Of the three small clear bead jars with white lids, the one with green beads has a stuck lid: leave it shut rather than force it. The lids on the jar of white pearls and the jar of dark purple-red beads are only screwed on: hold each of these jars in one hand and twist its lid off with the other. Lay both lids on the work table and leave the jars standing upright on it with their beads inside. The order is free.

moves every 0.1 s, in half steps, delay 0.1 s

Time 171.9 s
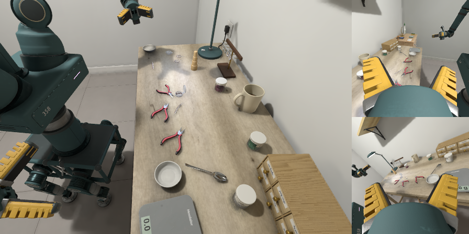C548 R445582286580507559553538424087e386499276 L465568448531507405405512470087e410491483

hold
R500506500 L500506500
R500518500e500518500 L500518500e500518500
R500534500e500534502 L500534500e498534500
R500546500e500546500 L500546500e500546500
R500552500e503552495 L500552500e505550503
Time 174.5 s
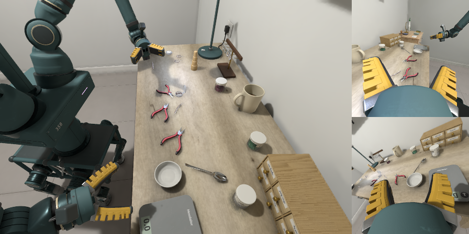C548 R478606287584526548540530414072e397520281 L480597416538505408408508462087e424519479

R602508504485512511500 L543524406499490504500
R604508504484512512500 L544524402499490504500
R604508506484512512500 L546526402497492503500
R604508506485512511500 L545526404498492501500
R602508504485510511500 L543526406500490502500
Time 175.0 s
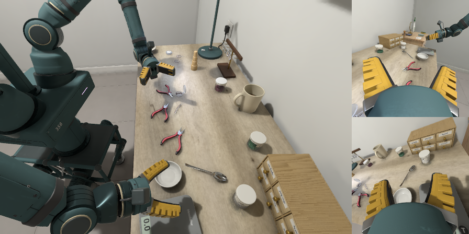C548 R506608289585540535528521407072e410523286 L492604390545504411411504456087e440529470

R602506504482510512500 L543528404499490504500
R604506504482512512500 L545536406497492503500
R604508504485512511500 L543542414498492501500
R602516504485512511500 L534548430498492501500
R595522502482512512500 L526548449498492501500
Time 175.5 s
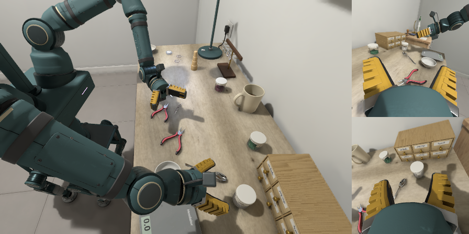C548 R533610290582553521518510402072e426532294 L503613366551504414414501449087e454542455

R578530502485510511500 L518540470500494502500
R557534502488508507500 L512526487
R533530500491506504500 L503512495500498500500
R516520500495504503500
R507510498
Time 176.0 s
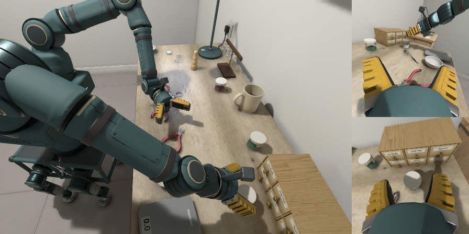C548 R549618291579560509511501401072e441544307 L506621360554503416416500446087e459552447

R502506500
hold
hold
hold
R504506499
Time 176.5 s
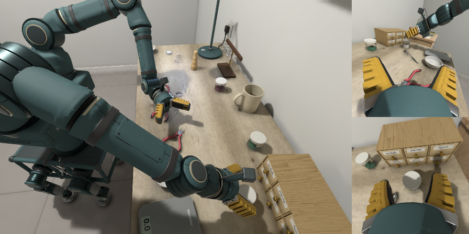C548 R550619291579561508510500401072e442546308 L506621360554503416416500446087e459552447

R508516500
R514530503
R518542503
R522544502
R520542501500500500471
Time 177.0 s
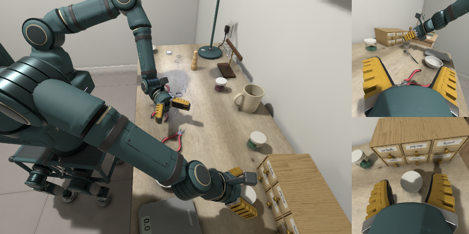C548 R553626292579561508510500401072e444552309 L506621360554503416416500446087e459552447

R516530502
R510520501
hold
hold
R500500500
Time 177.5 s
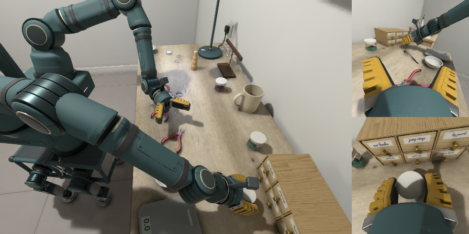C548 R556632292579561508510500401050e447561311 L506621360554503416416500446087e459552447

hold
hold
R500490500
R500478500 L500502500
R497456505498494500500
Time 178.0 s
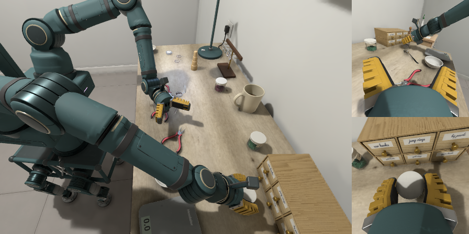C548 R556631292579561508510500401050e447561311 L506621360554503416416500446087e459552447

R490440514500488500500
R480428528500480500500
R466432545500474500500
R452454564500472500500
R442476580500472500500e468432498
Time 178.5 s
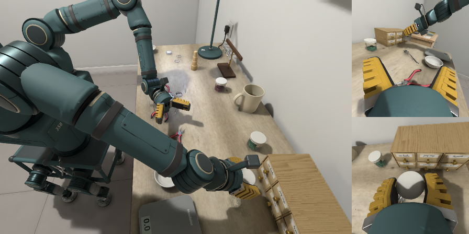C548 R551614300577560520526500403050e443547311 L506621360554503416416500446087e459552447

R437492585500472502500e469442498
R436496587501474502500
R436498587502474500500
R437500585500474500500
R437500585500474500500
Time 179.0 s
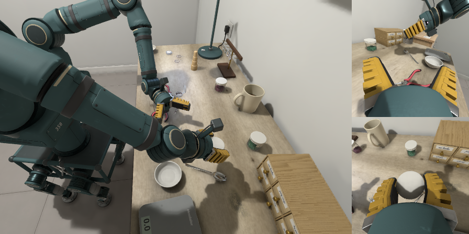C548 R534612322570561538548500412050e434531309 L506621360554503416416500446087e459552447

R434498588500472502500
R434498586500474502500
R439500585502474500500
R442500580502476500500
R449500571500478500500
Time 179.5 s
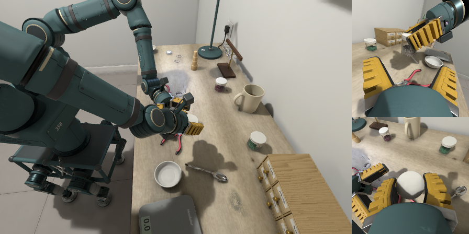C548 R516612345559561554568500426050e428524308 L506621360554503416416500446087e459552447

R457500563500482500500
R463500555500484500500 L500500500500500500460
R474500537500488500500 L500500500500500500460
R486500523 L500500500500500500460
R493500511500496502500
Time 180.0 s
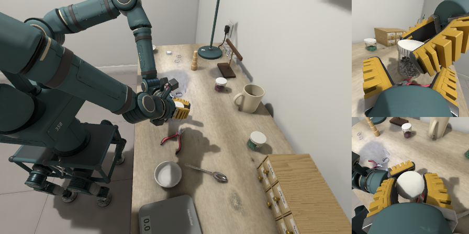C548 R507611359551561561578499437050e427521310 L506621360554503416416500446086e459552447

L500500500500500500460
R500500500500500500500 L500500500500500500478
R500500500
hold
hold
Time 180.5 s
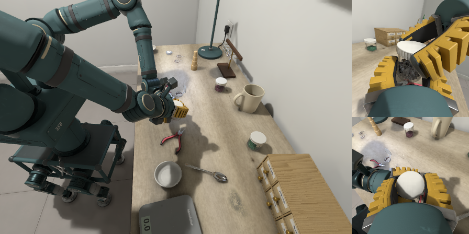C548 R506611360550561562578500438050e427520311 L506621360554503416416500446048e459552447

hold
hold
R500500500500502500514
hold
hold
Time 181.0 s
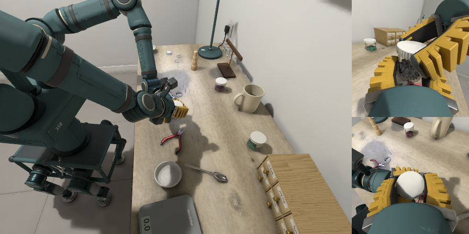C548 R506611360550561562578500438050e427520311 L506621360554503416416500446047e459552447

hold
hold
hold
R500500500500500502500
R500500500495500505500
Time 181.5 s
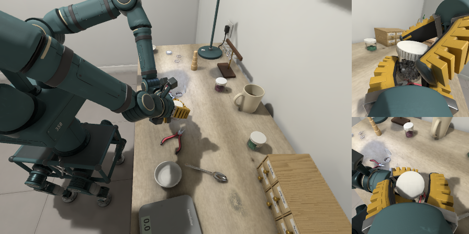C548 R506611360550561562578500437065e427520310 L506621360554503416416500446047e459552447

R500498500489500510500
R500498500482500514500
R500498502474498520500
R500496502466500526500
R500496500461500531500
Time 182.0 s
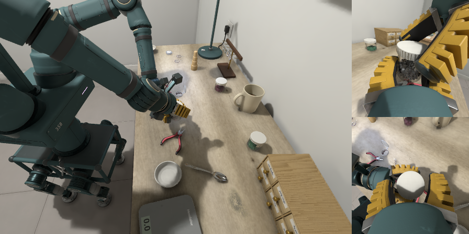C548 R506611360540576551579500438065e427515322 L506621360554503416416500446047e459552447

R500496500459500533500
R500498498456500534500
R500498498456500534500
R500500500461502531500
R500502500466502526500
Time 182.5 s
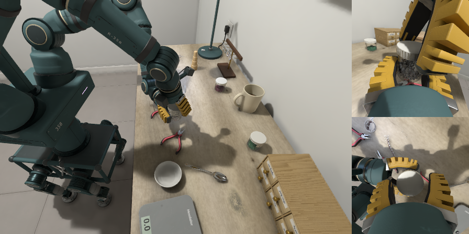C548 R506610360513598517578500438065e428515355 L506621360554503416416500446047e459552447

R498502500475500518476
R498500500484500512500
R500500500492500508500
hold
R500502500
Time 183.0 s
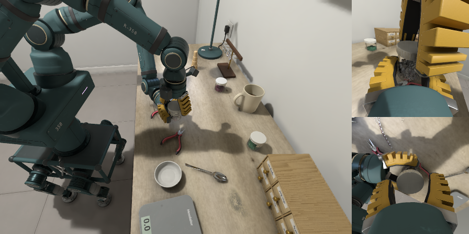C548 R506610360500600500578500438064e431522368 L506621360554503416416500446047e459552447

hold
hold
hold
R500500500500500500492
hold
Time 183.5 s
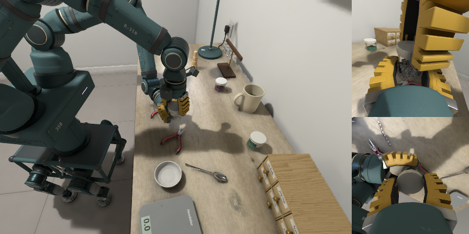C548 R506610360500600500578500438049e431522368 L506621360554503416416500446047e459552447

hold
R500502500500490500500
R500502500500480500504
R500500500500466500500
R500500500500456500500
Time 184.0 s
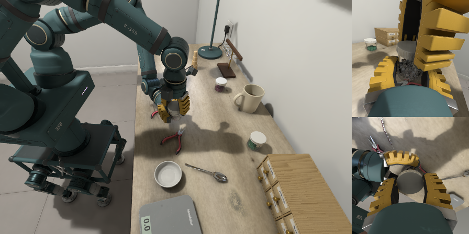C548 R506610360500600500584500446049e431522367 L506621360554503416416500446047e459552447

R500500500500440500500
R500500500500426500500
R500500500500410500500
R500500500500398500500
R500500500500394500500
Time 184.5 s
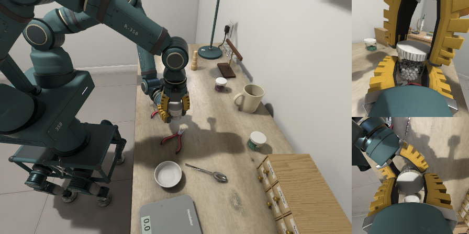C548 R506610360500600500599500512049e432520360 L506621360554503416416500446047e459552447

R498500500500394500500
R498500500500392500500
R498502500500390500500
R500500500500394500500
R500500500500390502500
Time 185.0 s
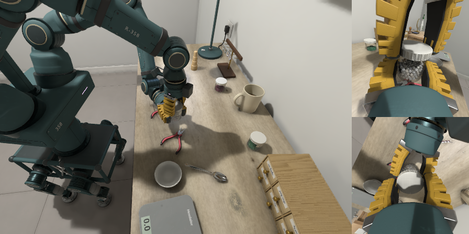C548 R506610360501600500542500591049e433519350 L506621360554503416416500446047e459552447

R500500500500390502500
R498500500500394500500
R498500500502394500500e503504472
R498502500500390500500
R500502500500392500500
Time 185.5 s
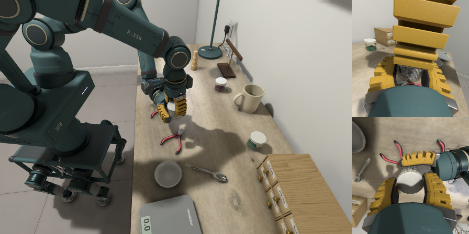C548 R506609360500600500444500583049e434520341 L506621359554503416416500446047e459552447

R499502498500390500500
R499500498500390500500
R499500498500390500500
R500500500500394500500
R500500498500394500500
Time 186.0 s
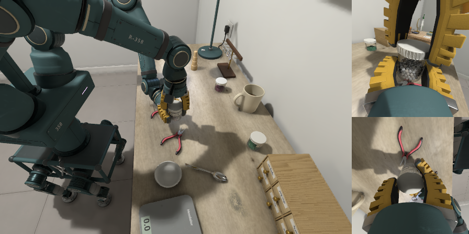C548 R506609360500600500400500494049e435523333 L506621359554504416416500446046e459552447

R500500498500392500500
R500500498500396500500
R500500500500408500500
R500498500500424500500
R500494500500444500500
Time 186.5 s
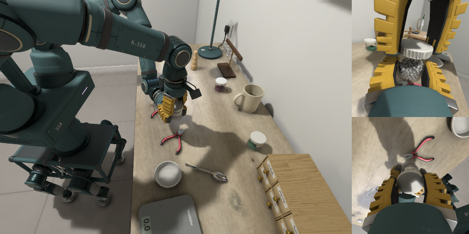C548 R506609360500600500445500416049e437526325 L506621360554504416416500446046e459552447

R500492500500460500500
R500494500500478500500
hold
hold
hold
R500490500
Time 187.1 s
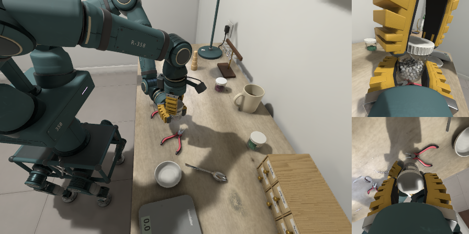C548 R506608360500600500468500405049e437527323 L506621360554503416416500446046e459552447

R500480498500504500500
R509474490500512500500
R521476474500522500506
R541484453500530500500
R556496436500534500500
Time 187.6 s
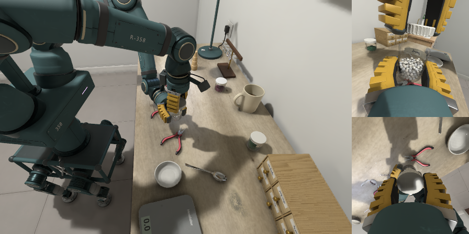C548 R509602356500600500457500410049e436526323 L506621360554503416416500446046e459552447

R559508431500536500500
R556514436500536500500
R547526446500536500500
R538542458498536500500
R526560470498538500500
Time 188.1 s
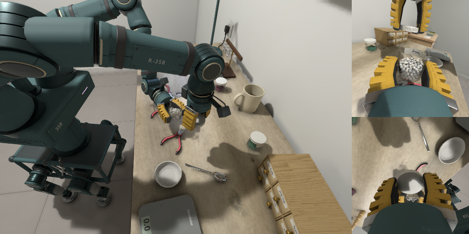C548 R524606339499600500429500429049e443537323 L506621360554503416416500446046e459552447

R518574480500538498500
R509586490500536498500
R503592497500536500500
R500590500500534500500
R500580500498530500500
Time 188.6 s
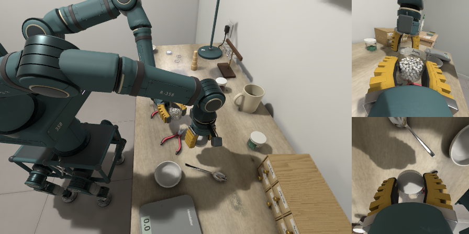C548 R527628336499600500409500458049e448550324 L506621360554503416416500446046e459552447

R498558500498520500500
R498540501500514500500
R500526500
R500520500500502500516
R500510500
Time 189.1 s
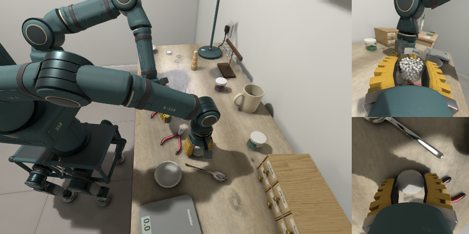C548 R527641336499600500404499472049e451558325 L506621360554503416416500446046e459552447

hold
hold
hold
hold
hold
hold
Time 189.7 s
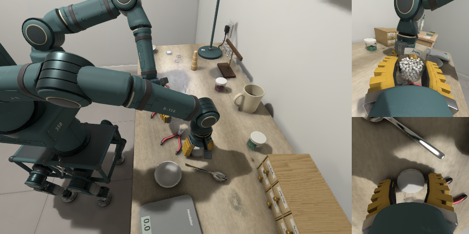C548 R527642336500600500404500472065e451558325 L506621360554503416416500446046e459552447

hold
hold
R500490500500504500500
R500478500500510500500
R500466500500524500500
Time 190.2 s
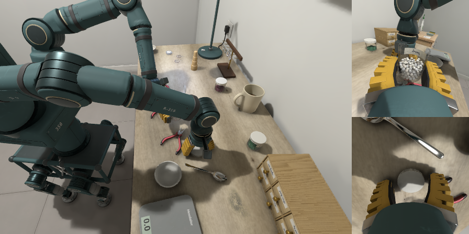C548 R527641336500600500403500474066e451558325 L506621360554503416416500446046e459552447

R500458500500540500500
R500458502500562500500
R499460504500580500500
R497462503500588500500
R498460501500590500500
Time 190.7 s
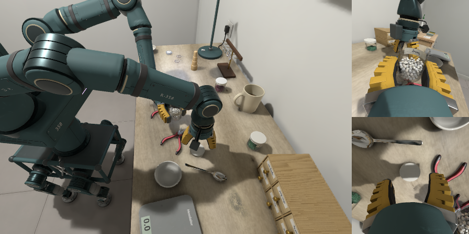C548 R527630336500600500404500527066e449550327 L506621360554503416416500446046e459552447

R498462501500592500500
R498462501500594500500
R498462501500592500500
R498460501500592500500
R497462503500590500500
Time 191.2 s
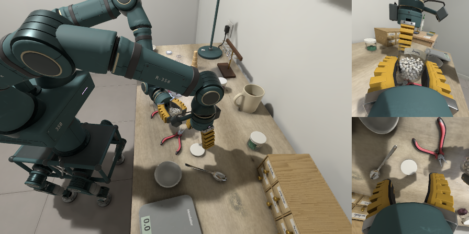C548 R526619336500600500458500591066e447542331 L506621360554503416416500446046e459552447

R499462504500592500500
R497462503502592500500
R497462503502594500500
R495464503500592500500
R494466507500590502500
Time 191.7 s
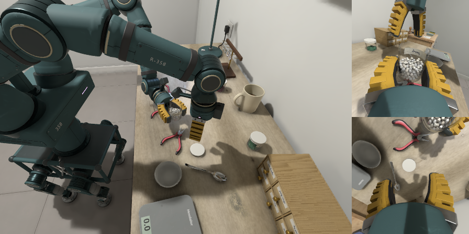C548 R525609337500600500543499590066e444536336 L506621360554503416416500446046e459552447

R491468510500590502500
R489472510500590500500
R484474512500592500500
R481476518500592500500
R478480523500592500500
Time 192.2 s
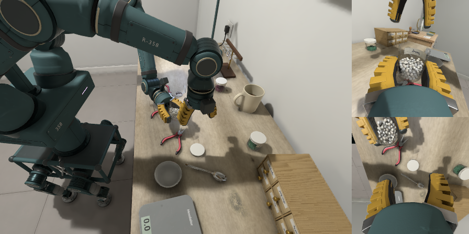C548 R522601340500600500597500526066e441530343 L506621360554503416416500446046e459552447

R475484525502590499500
R472488528518584492500
R469492533536578482500
R461498539550560476500
R455504548559542470500
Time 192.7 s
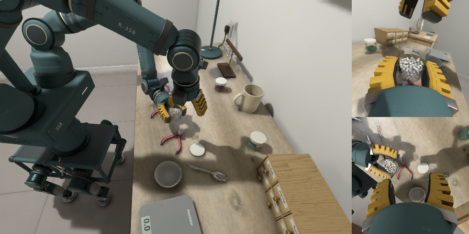C548 R514598348512598516587497450066e432518346 L506621360554503416416500446046e459552447

R460510543554522468500
R473518532543506468500
R480522530541500467500e488508404
R487530526537498468500e502530403
R499544520532498471500
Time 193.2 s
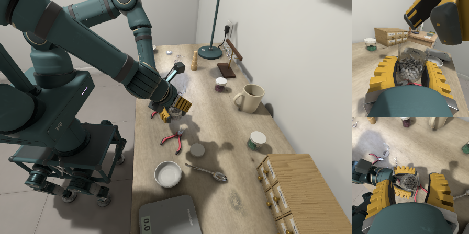C548 R506602359542574552578500437066e422510325 L506621360554503416416500446046e459552447

R506544510523498481475
R506534501513498491500
R504518501503498495500
hold
hold
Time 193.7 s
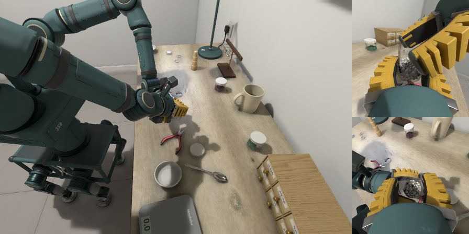C548 R506611361550561562578500438047e426521308 L506621360554504416416500446047e459552447

R500502500500500500500
hold
R500502500
hold
L500498500500500500540
L500498500500500500540
L500498500500500500540
L502498500500500500540
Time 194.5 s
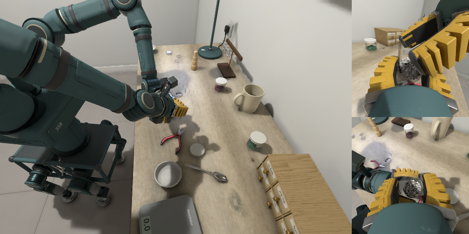C548 R506611361550561562578500437047e426522307 L506621360554504416416500446046e459552447

L500500500500500500538
L500502500
hold
hold
hold
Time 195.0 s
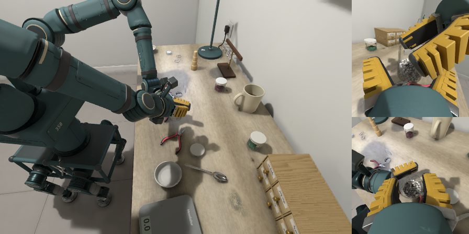C548 R506611360550561562578500437047e426522307 L506621360554503416416500446087e459552447

hold
R503500497
R506500491500502500500
R514500479500506500500
R524500465500510500500
R533500451500514500500
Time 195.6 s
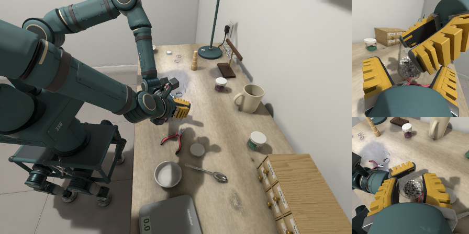C548 R508611358551561561577500436047e426522307 L506621360554504416416500446087e459552447

R541500438500518500500
R546502433500520500500
R551504429500520500500
R553504429500520500500
R554502427500522500500
